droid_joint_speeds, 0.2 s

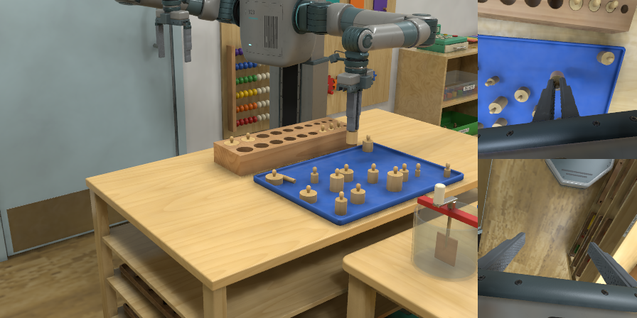R joints 104 32 -85 114 -74 97 -96, 510 -109 1017, 0 0 -100, 0 100 0, 128. L joints 88 84 -86 95 -90 92 -80, 485 633 890, 0 0 -100, -100 1 0, 11. Torso joints 623. Base. Camera 1992 1497 1432, -70 -62 -35, -66 76 -1

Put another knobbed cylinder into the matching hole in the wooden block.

[0.00, 0.00, 0.00, 0.00, 0.00, 0.00, 0.00, 0.00, -0.01, -0.13, 0.12, 0.58, 0.05, 0.11, 0.70, 1.00, 0.000, 0.000, 0.000, 0.00]
